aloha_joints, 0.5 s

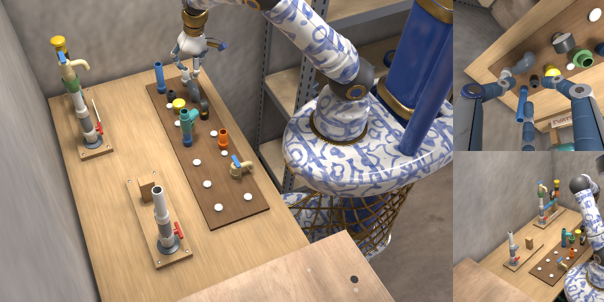R joints 20 39 -47 105 41 45 -111, 347 -399 155, 9 -11 -99, 91 41 3, 45, tips 0 -30 146, 27 15 146, -27 15 146. Torso joints 553. Base. Camera 681 648 1091, -25 -58 -78, -91 40 0
[0.342, 0.680, -0.815, 1.827, 0.722, 0.790, -1.934, 0.32, 0.000, -0.030, 0.146, 0.027, 0.015, 0.146, -0.027, 0.015, 0.146, 0.553, 0.000, 0.000, 0.000]

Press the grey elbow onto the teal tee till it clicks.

[0.439, 0.852, -0.735, 1.692, 0.716, 0.892, -1.978, 0.32, 0.000, -0.030, 0.146, 0.027, 0.015, 0.146, -0.027, 0.016, 0.146, 0.554, 0.000, 0.000, 0.000]
